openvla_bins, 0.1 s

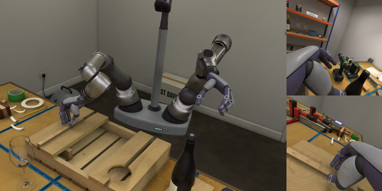R -331 120 1181, -21 93 29, -86 -32 40, 20, tips 17 37 136, 24 72 137, 5 73 137, -14 72 133. L 248 35 988, -51 78 -37, -79 -25 56, 72, tips 16 -7 137, 27 -96 138, 5 -96 138, -16 -96 134. Camera 800, 8 -88 -46

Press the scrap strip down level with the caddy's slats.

128 127 126 129 125 127 40 128 128 128 128 128 128 128 128 128 128 127 128 128 128 128 128 128 128 174 128 128 128 128 128 128 128 128 128 128 128 128
